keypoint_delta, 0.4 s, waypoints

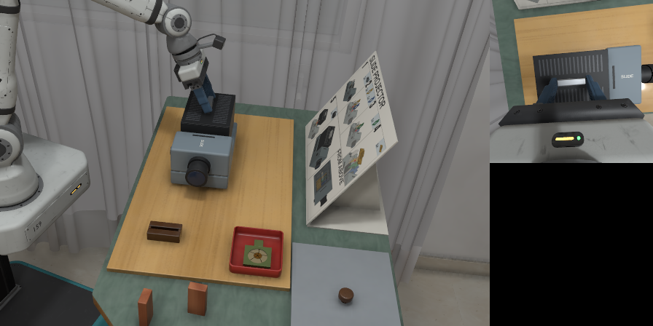R -40 731 1203, 40 92 -3, -8 0 -100, 56. Camera 1746, 4 61 79, 100 -7 0

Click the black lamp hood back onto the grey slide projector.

R501500500499500515497500485
